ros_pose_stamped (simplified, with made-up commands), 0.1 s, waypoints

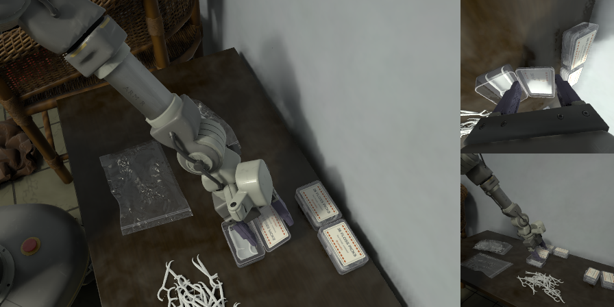R 617 290 490, 56 -4 -82, 66 63 42, 68. Camera 665 4 1156, -22 51 -83, 93 37 -1
pose: {position: {x: 0.6174, y: 0.2899, z: 0.4897}, orientation: {x: 0.417, y: 0.859, z: 0.109, w: 0.275}}
gripper: {position: 0.0678}

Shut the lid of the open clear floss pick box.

pose: {position: {x: 0.6116, y: 0.2845, z: 0.4946}, orientation: {x: 0.426, y: 0.827, z: 0.200, w: 0.307}}
gripper: {position: 0.0636}
